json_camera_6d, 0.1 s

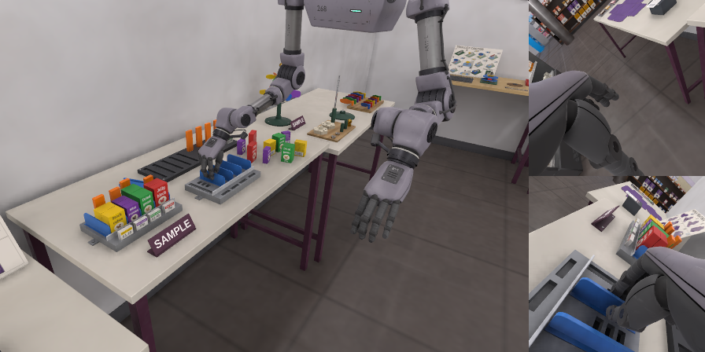R -191 -4 1265, -8 91 41, -54 31 -78, 5, tips 14 37 124, 21 57 127, 5 58 126, -12 44 55, -28 41 50. L 240 99 766, -4 88 47, 66 -33 67, 96, tips 15 12 123, 26 -105 124, 5 -106 125, -16 -106 122, -40 -102 103. Base. Camera 660, 4 -88 -47
{"right": {"position": [-0.191, -0.004, 1.265], "rotation": [0.836, 0.283, -0.470, -0.543, 0.308, -0.781], "gripper": 0.005, "thumb": [0.014, 0.037, 0.124], "index": [0.021, 0.057, 0.127], "middle": [0.005, 0.058, 0.126], "ring": [-0.012, 0.044, 0.055], "little": [-0.028, 0.041, 0.050]}, "left": {"position": [0.240, 0.099, 0.766], "rotation": [-0.748, -0.342, 0.568, 0.662, -0.331, 0.672], "gripper": 0.096, "thumb": [0.015, 0.012, 0.123], "index": [0.026, -0.105, 0.124], "middle": [0.005, -0.106, 0.125], "ring": [-0.016, -0.106, 0.122], "little": [-0.040, -0.102, 0.103]}, "base": [0.000, 0.000, 0.000]}

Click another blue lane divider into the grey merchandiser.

{"right": {"position": [-0.191, -0.005, 1.265], "rotation": [0.836, 0.283, -0.470, -0.543, 0.306, -0.782], "gripper": 0.024, "thumb": [0.015, 0.027, 0.124], "index": [0.023, 0.071, 0.123], "middle": [0.005, 0.068, 0.125], "ring": [-0.012, 0.043, 0.061], "little": [-0.027, 0.038, 0.056]}, "left": {"position": [0.240, 0.099, 0.766], "rotation": [-0.748, -0.342, 0.568, 0.662, -0.331, 0.672], "gripper": 0.096, "thumb": [0.015, 0.012, 0.123], "index": [0.026, -0.105, 0.124], "middle": [0.005, -0.106, 0.125], "ring": [-0.016, -0.106, 0.122], "little": [-0.040, -0.102, 0.103]}, "base": [0.000, 0.000, 0.000]}
